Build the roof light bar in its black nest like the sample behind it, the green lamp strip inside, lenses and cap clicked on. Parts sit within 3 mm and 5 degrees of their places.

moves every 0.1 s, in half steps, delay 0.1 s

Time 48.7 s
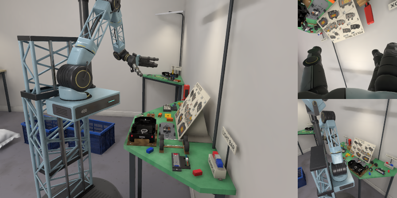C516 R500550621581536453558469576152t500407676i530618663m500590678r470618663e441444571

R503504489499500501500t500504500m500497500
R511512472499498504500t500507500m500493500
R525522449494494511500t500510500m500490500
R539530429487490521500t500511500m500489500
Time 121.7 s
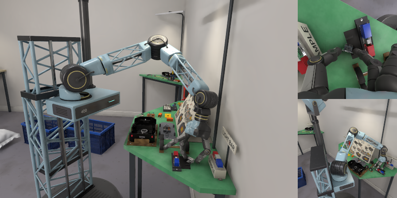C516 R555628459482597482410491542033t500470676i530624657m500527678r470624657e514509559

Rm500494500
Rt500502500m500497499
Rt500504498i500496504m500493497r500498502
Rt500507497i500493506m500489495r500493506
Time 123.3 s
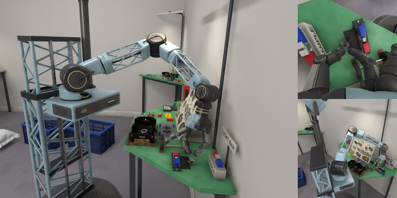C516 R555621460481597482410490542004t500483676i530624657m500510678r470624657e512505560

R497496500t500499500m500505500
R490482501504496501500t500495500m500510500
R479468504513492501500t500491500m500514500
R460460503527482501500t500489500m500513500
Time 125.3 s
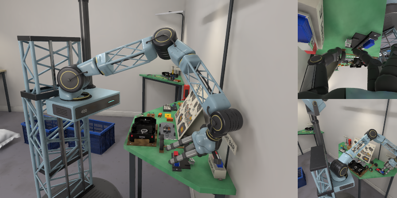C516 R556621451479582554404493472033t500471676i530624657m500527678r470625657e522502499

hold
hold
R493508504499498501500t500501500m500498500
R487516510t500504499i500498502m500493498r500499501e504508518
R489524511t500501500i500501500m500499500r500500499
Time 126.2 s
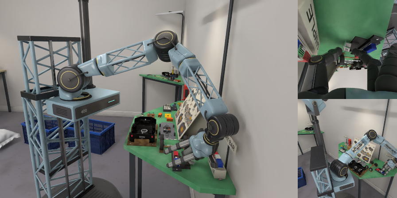C516 R554628454478582553404493472030t500472676i530623658m500525678r470625656e523505501

R499514504i500502498
R500508503
R499506501t500501500i500502498m500498500
Rt500504501m500495500
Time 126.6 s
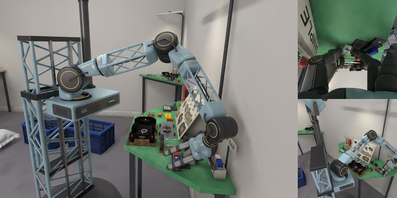C516 R554630454478582553404493472029t500473675i530623659m500525678r470625656e524507501

R499506501499500501500i500502498
Rm500495500
Rt500505500m500495500
Rt500506500m500495500
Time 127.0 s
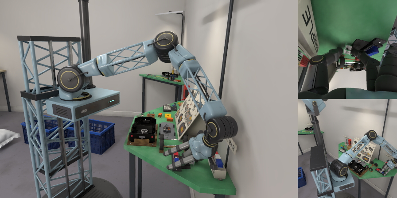C516 R554630454479582553404493472022t500474676i530622659m500520678r470625657e524506501

Rm500495500
Rt500506500m500495500
Rt500502499m500498500
Rt500506498i500502498m500493497r500498502
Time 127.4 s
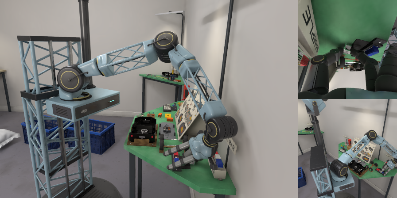C516 R554630454479582553404494472016t500477677i530622659m500516679r470625657e524506501

Rt500510496i500498502m500487494r500493506
Rt500514495i500494505m500483492
Ri500492507r500493506
Rt500512496i500491506r500492506
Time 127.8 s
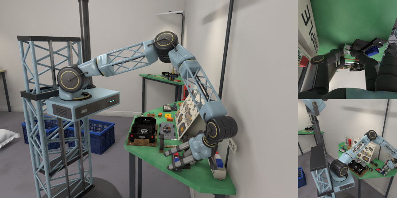C516 R554630455479582553404494472013t500478676i530618663m500514677r470619662e524506501

Ri500493505r500492506
Ri500493504r500492506
Ri500492505r500492505
R497504500r500492505
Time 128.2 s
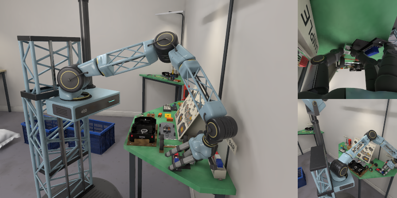C516 R554630455479582553404493472013t500478676i530610668m500514677r470611668e524507501

R499498499i500492505r500495503
R500492497i500492505r500495503
R501480496
R503472494
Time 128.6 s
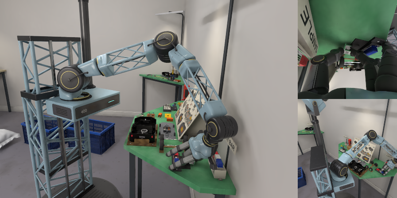C516 R553629454478582553404492472013t500478676i530606671m500514677r470604673e524506501

R504468493t500510497i500496502m500487495r500497501
R504470493t500506498i500497501m500492497e496488501
R503474494t500505499m500494498e497492503
R501482496i500498500r500497501
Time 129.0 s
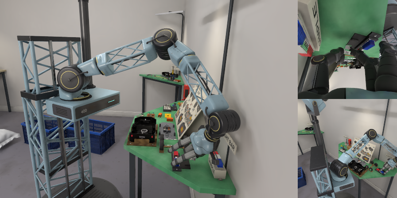C516 R554623453478582553404492472013t500478676i530600674m500515677r470600674e522503501

R500490497i500498501
hold
hold
R497492494501494490500
R496484487504486479500
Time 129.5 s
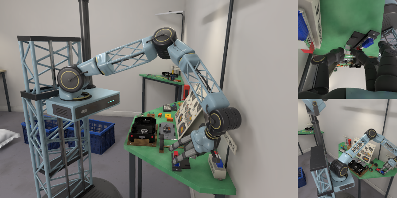C516 R554621452478582553404492472014t500478676i530598675m500515678r470597675e522502501

R493472479507476465500t500506498m500492497
R491466472508470455500t500507497i500499500m500490496r500499500
R490462468508464446500t500508497i500498500m500489496r500498501e464438462
R490464468507462442500t500509497i500498501m500487495e463442461
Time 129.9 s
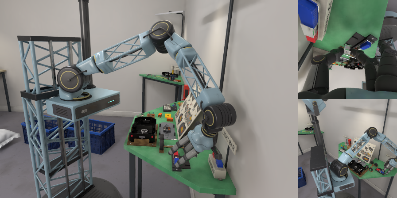C516 R553616449488583554411515458013t500478676i530597675m500515678r470597675e518493496

R494474469503460441500t500510496m500485494
R498482470500460441500t500511496m500483493
R501488470498462439500i500499500r500499500
R503490472495462439500m500484493
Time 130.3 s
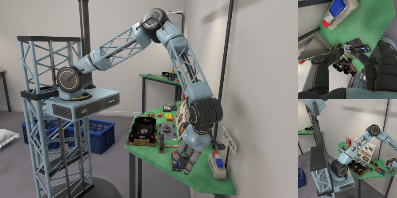C516 R553611442507583556440548436013t500479676i530596676m500515677r470595676e510483487

R501490470493462439500e469474452
R501492470490462439500e471482452
R503500472487464439500e473488448
R501508473486466438500e474494444
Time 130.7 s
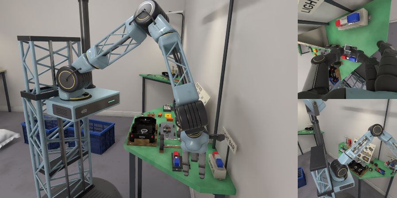C516 R554609436526578557484562423012t500479676i530595676m500515677r470594676e504477476

R500518477483468441500e480504444
R500526480481470442500e483512444
R498530482478470442500e486518444
R500532480477472441500e488526441
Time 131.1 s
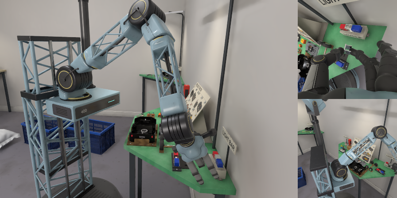C516 R554612432544569557528550418012t500479676i530595676m500515677r470594676e499477465

R500540480477476446500e493534442
R500550483479480451500e498546442
R500552489483486463500
R500548494489492477500
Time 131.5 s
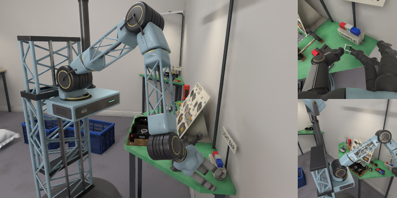C516 R555620428558559557558520421012t500479676i530595676m500515677r470594676e498484453

R500532497494496489500
R500518500
Rt500508497i500499501m500488495
Rt500504499m500493498r500499501
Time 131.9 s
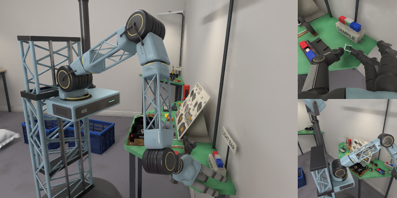C516 R555627427561555557563509423012t500479676i530595676m500515677r470594676e498491448

R500500500i500501500r500501500
Ri500502499r500502499
hold
hold
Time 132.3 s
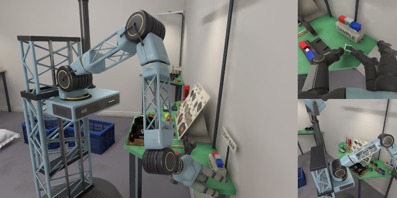C516 R555627427561555556563509423014t500478676i530596676m500515678r470596676e498491448

R500506500
R500514500
R500518500
R500516500
R500512500t500505498i500501499r500501500
